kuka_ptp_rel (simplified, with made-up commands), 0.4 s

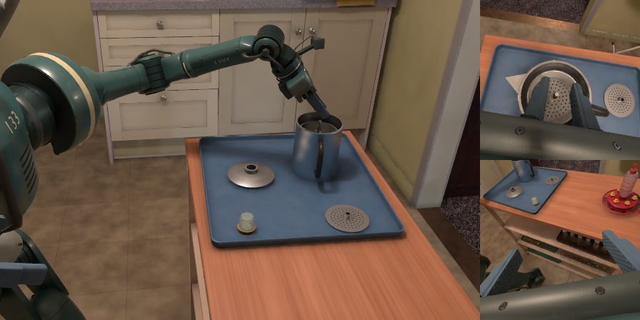R joints 54 57 -6 143 -74 80 11, 306 -127 312, 37 76 -53, 92 -39 7, 110. L joints -18 76 41 92 -117 74 21, 439 653 176, 57 31 -76, 48 -88 0, 29. Torso joints 371. Camera 709 -419 705, -34 78 -53, 91 42 4

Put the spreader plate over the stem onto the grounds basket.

R: PTP_REL {A1 -0.05, A2 0.01, A3 0.02, A4 -0.01, A5 0.00, A6 -0.01, A7 -0.03}
L: PTP_REL {A1 0.50, A2 2.72, A3 -2.15, A4 0.61, A5 1.43, A6 -0.58, A7 2.61}
L: GRIP(30.4)
